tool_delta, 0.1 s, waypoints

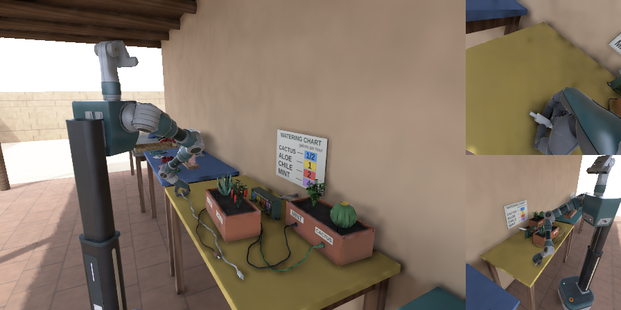R -329 630 1529, -4 100 8, 90 1 43, 3, tips 17 33 106, 18 58 108, 6 44 74, -10 40 66, -21 40 59. Base. Camera 626, 0 23 97, 100 1 0

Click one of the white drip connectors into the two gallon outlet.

R499498502500500500498t502510494i502491494m500500497r500500497l500500498 B500500500
